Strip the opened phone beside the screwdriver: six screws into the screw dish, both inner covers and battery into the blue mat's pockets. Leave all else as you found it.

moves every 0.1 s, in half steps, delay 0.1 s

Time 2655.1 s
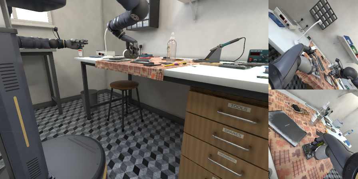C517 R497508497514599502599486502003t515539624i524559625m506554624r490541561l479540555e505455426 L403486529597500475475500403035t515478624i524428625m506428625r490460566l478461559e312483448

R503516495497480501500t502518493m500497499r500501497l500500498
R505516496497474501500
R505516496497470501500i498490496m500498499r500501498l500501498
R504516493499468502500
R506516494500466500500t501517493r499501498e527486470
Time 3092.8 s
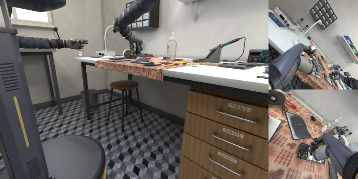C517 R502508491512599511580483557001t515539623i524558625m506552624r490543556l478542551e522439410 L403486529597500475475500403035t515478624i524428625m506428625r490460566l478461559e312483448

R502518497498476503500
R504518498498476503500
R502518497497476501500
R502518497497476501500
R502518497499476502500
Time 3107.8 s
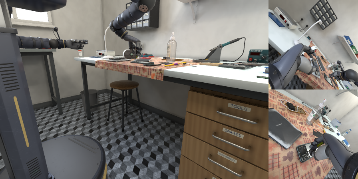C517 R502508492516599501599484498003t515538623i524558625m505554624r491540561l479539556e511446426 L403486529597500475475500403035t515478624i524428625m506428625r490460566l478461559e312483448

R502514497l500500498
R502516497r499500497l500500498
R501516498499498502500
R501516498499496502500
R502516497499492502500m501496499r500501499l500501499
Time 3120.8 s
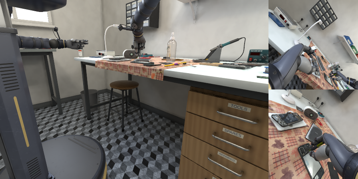C517 R503508491502599515519485597010t515534624i524560626m506559625r490543556l478542551e529426396 L403486529597500475475500403035t515478624i524428625m506428625r490460566l478461559e312483448

R494508501500578500500i500503500r500498506l501498506e478546552
R496506502498580499500r500499503l500500503e474538566
R498506503498580499500l500500503
R496506502500580500500r500500502l500500502
R496506502498580499500e455540573
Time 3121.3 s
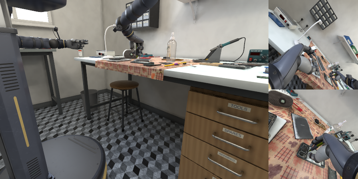C517 R503508491511599511578485560022t515528624i524566625m506566625r490541561l478540557e523437409 L403486529597500475475500403035t515478624i524428625m506428625r490460566l478461559e312483448

R498508503498578499500r500500502
R498506503498564499500r500500502l501500501
R499506502497548501500r500500502
R500506500499528502500
R500506500500510500500r500499501l500499501
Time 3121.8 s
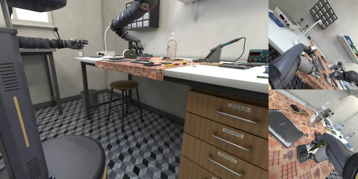C517 R502508492515599502599485503022t515528624i524565625m506566625r490541565l479540559e512446425 L403486529597500475475500403035t515478624i524428625m506428625r490460566l478461559e312483448

Rr500499501
hold
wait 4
Rt500503501i500495500m500495500
R501506498
Rt500504500i500494500m500495500
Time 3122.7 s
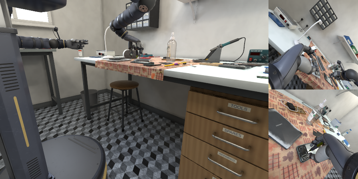C517 R502508492516599501599484498021t515529624i524565626m506565625r490540566l478539560e511446426 L403486529597500475475500403035t515478624i524428625m506428625r490460566l478461559e312483448

Rt500505500i500494500m500495500
Rt500505500m500495500
Rt500505500i499499500m500496500
Rt500501499i499497499m500499499
Rt501506497i499494498m500498498r500500499l501501499
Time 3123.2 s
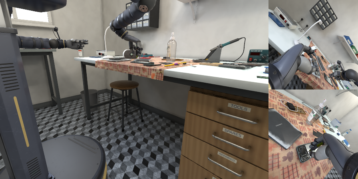C517 R502508492516599501599484498007t515536625i524558626m506558626r490540566l478539560e511446425 L403486529597500475475500403035t515478624i524428625m506428625r490460566l478461559e312483448

Rt501512495i498491497m500495497r500500497l501500497
Rt502516494i498489496m499492496
R499508497m499493497r500500497l501500497
R499510497r500500497l501500497
R499512497m500495498
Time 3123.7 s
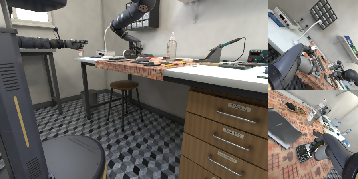C517 R502508492516599501599484498003t515538623i524557626m506555624r490540563l479539557e511446425 L403486529597500475475500403035t515478624i524428625m506428625r490460566l478461559e312483448

R501514498i497489496r500500497l500500498
R501516498499498502500r500501497l500500498
R502516497499496502500
R500516496497492501500r500501498l500501498e505496496
R500516496497486501500
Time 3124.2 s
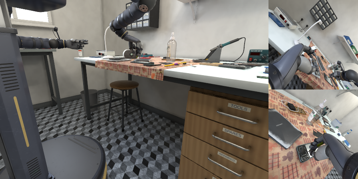C517 R502508492516599502599484500002t515538623i524557626m506555624r490540558l479539553e512447425 L403486529597500475475500403035t515478624i524428625m506428625r490460566l478461559e312483448

R500516496499482502500
R500516496498478503500r499501499l500501499
R503516495496476502500
R503516495497476501500
R500516496499476502500t501514495m500496499r500501499l500501499
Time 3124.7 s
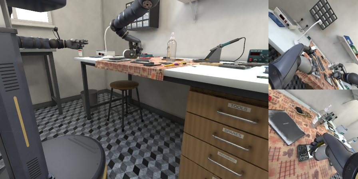C517 R502508492515599505597484519002t515538623i524557626m506555624r490541557l478541551e515444421 L403486529597500475475500403035t515478624i524428625m506428625r490460566l478461559e312483448

R502516494499476502500
R502516494497476501500
R502516497497476501500e514488483
R502516497496476502500
R502516494496476502500
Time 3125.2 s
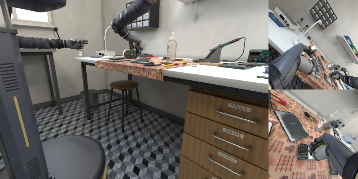C517 R502508491514599508590484540002t515538623i524557626m506555624r490542556l478542551e519441416 L403486529597500475475500403035t515478624i524428625m506428625r490460566l478461559e312483448

R502516494499476502500
R502516494499476502500
R503516495497476501500
R502516497497476501500
R503516495497476501500
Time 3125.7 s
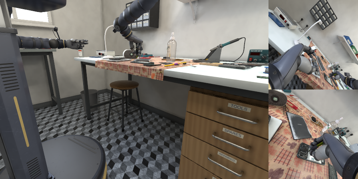C517 R502508491512599511579484559002t515538623i524557626m506555624r490542556l478542551e523438410 L403486529597500475475500403035t515478624i524428625m506428625r490460566l478461559e312483448

R503516495497476501500e510488480
R503516495498476503500e509486482
R503516495498476503500
R503516495497476501500
R503516495497476501500t501513495i497488495m500496498r500501500
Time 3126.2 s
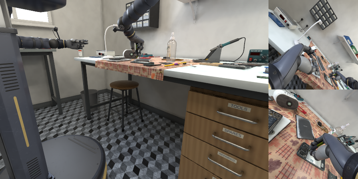C517 R503508491509599513563484576002t515539623i524557626m506555624r490542556l478542551e525434404 L403486529597500475475500403035t515478624i524428625m506428625r490460566l478461559e312483448

R503516495497478501500
R503516495497478501500
R503516495497476501500
R503516495499476502500
R505516496499476502500
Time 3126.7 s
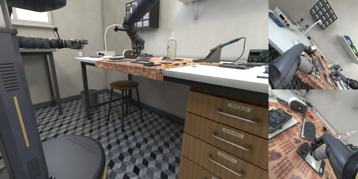C517 R503508491507599515545484588002t515538623i524556625m506555624r490543556l478542551e527432399 L403486529597500475475500403035t515478624i524428625m506428625r490460566l478461559e312483448

R505516496497476501500e503486495
R503516495497476501500
R505516496497478501500
R505516496497478501500
R504514498497476501500
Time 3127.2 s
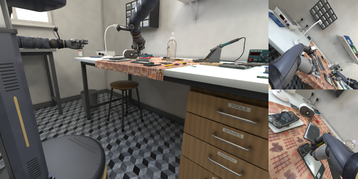C517 R503508491503599516524483596002t515538623i524556625m506555624r490543556l478542551e529427396 L403486529597500475475500403035t515478624i524428625m506428625r490460566l478461559e312483448

R504514498497478501500
R504512498497480501500
R504512498497486501500
R502510497497490501500
R502510497
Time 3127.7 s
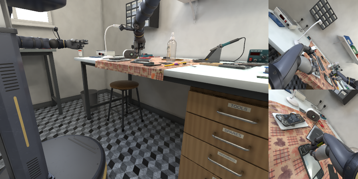C517 R503508491500599516507484598002t515538623i524556625m506555624r490543556l478542551e530424396 L403486529597500475475500403035t515478624i524428625m506428625r490460566l478461559e312483448

R504510498500498500500
R502510497
hold
R501510498497500501500
hold
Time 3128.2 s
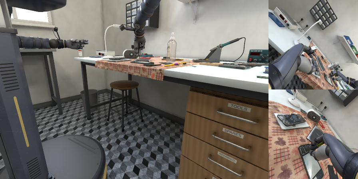C517 R503508491500599516505484599002t515538623i524556625m506555624r490543556l478542551e530423396 L403486529597500475475500403035t515478624i524428625m506428625r490460566l478461559e312483448

hold
Rt501507498i498494498m500498499
R503508499t501500500i500499500m500499500
R503506499t500498500i500501500m500501500
R501506498498504499500t500497500i500502500m500503500
R498506499498518499500t500497500i500504500m500504500
R498506499500538500500t500493500i500508499m500508500r500499502l500499501
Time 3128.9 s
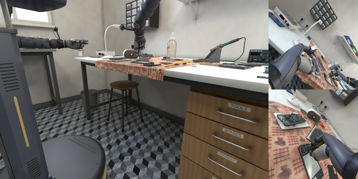C517 R503508491500599516506484599007t515536623i525559626m506556624r490543556l478542551e530423396 L403486529597500475475500403035t515478624i524428625m506428625r490460566l478461559e312483448

R498506499499558502500t500494501m500508501r500497503l501498505e490538515
R497506501499572502500i499504500r500498506l500499504
R496506502500578500500t500498501r500499504l501498504e480540554
R494506501498580499500l501499504
R496506502498580499500t500499500m501500500r500500502l501499504
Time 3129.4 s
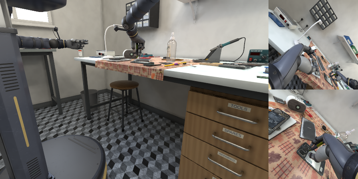C517 R503508491507599513557485581022t514529624i524566626m506565625r490540561l478540555e527432402 L403486529597500475475500403035t515478624i524428625m506428625r490460566l478461559e312483448

R496506502498580499500r500500502
R496506502498580499500r500500502e454538575
R498506503498578499500r500500502l500500501
R498506503498564499500r500500502
R498506503500548500500r500500502
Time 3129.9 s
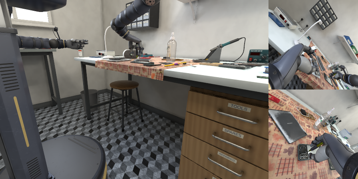C517 R503508492515599504597485521023t514528624i524566626m507566625r490540564l479539559e516443421 L403486529597500475475500403035t515478624i524428625m506428625r490460566l478461559e312483448

R499506502500528500500
hold
R501506498
hold
hold
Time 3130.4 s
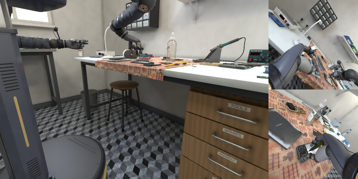C517 R502508492515599501599485498023t514528624i524566626m507566625r490540566l479539560e511446426 L403486529597500475475500403035t515478624i524428625m506428625r490460566l478461559e312483448

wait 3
Rt501505500i500494500m500495500
hold
Rt500505500i500494500m500495500
Rt500504500i500494500m500495500
Rt500504500m500495500
Rt500504500i500499499
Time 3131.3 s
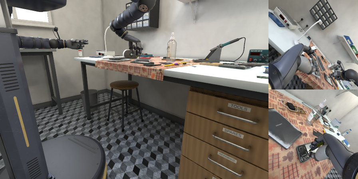C517 R502508492516599501599484498011t515533624i524559626m507560625r490540566l479539560e511446426 L403486529597500475475500403035t515478624i524428625m506428625r490460566l478461559e312483448

Rt500502499i499496498m499499499
R500506500t501507497i499493497m499497497r500500498l500501498
Rt501513495i498490497m499494497r500500497l501500497
Rt502516494i498489497m500493497l501500497
Rr500500497l501501497
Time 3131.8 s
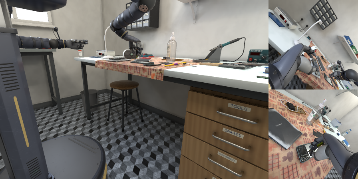C517 R502508492516599501599484498004t515537623i524557625m506556624r490540564l479539558e511446426 L403486529597500475475500403035t515478624i524428625m506428625r490460566l478461559e312483448

Ri498489496r500500497l501500497
R500508500l500500498
R499510497r500500497l500500498
R499512497l500500498
R501514498
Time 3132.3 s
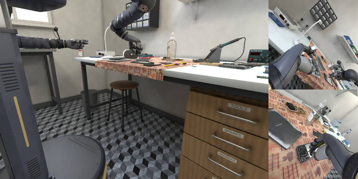C517 R502508492516599501599484498003t515538623i525556626m506555624r491540560l479540554e511446425 L403486529597500475475500403035t515478624i524428625m506428625r490460566l478461559e312483448

R501516498499498502500r499501498l500501498e502498501
R499516497499496502500
R499516497499492502500
R500516496497486501500r500501499l500501499
R500516496496482502500
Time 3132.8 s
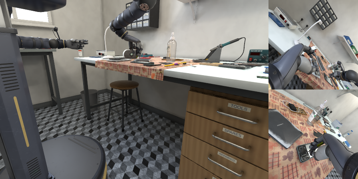C517 R502508492516599502599484503003t515538623i525556626m506555624r490541557l478541552e512445425 L403486529597500475475500403035t515478624i524428625m506428625r490460566l478461559e312483448

R500516496498478503500
R502516494499476502500r500501499
R502516494499476502500
R502516494497476501500
R502516494497476501500t502515495i497489496
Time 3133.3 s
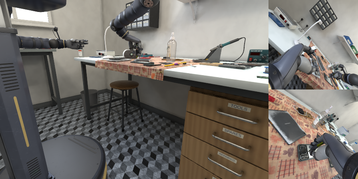C517 R502508492515599506596484523003t515538623i525556626m506555624r490542556l478541551e516443420 L403486529597500475475500403035t515478624i524428625m506428625r490460566l478461559e312483448

R500516496496476502500
R503516495496476502500e515486481
R503516495499476502500
R502516494499476502500
R502516494497476501500
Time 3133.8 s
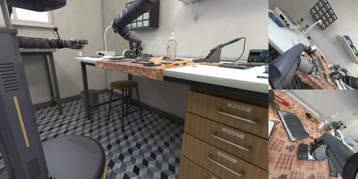C517 R502508491514599509588484544002t515538623i525556626m506555624r490542556l478541551e520440415 L403486529597500475475500403035t515478624i524428625m506428625r490460566l478461559e312483448

R503516495497476501500
R503516495497476501500
R503516495497476501500
R503516495497476501500
R503516495497476501500m500495499r500501500
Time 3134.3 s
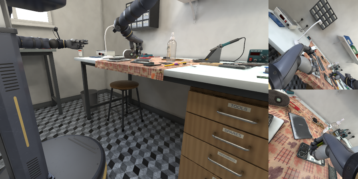C517 R502508491512599511576484563002t515538624i525556626m506555624r490542556l478541551e523437409 L403486529597500475475500403035t515478624i524428625m506428625r490460566l478461559e312483448

R503516495496476502500
R503516495498476503500e509486482
R503516495499478502500t501513495m500496498
R503516495497478501500t501512496
R503516495497476501500t501511496m500497499
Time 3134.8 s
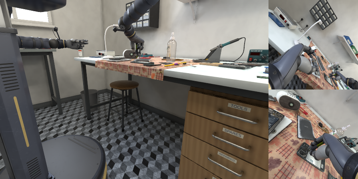C517 R503508491509599514560484578002t515538623i525556626m506556625r490543556l478541551e526433404 L403486529597500475475500403035t515478624i524428625m506428625r490460566l478461559e312483448

R503516495497476501500
R503516495497476501500i497490496
R505516496497476501500
R505516496497476501500
R503516495497476501500
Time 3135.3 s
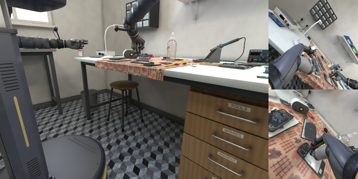C517 R503508491506599515541484590003t515538624i525556626m507556625r490543556l478541551e528431399 L403486529597500475475500403035t515478624i524428625m506428625r490460566l478461559e312483448

R503516495497476501500
R505516496499476502500
R505516496499478502500e504484498
R504514498497478501500e503482502
R504514498497478501500
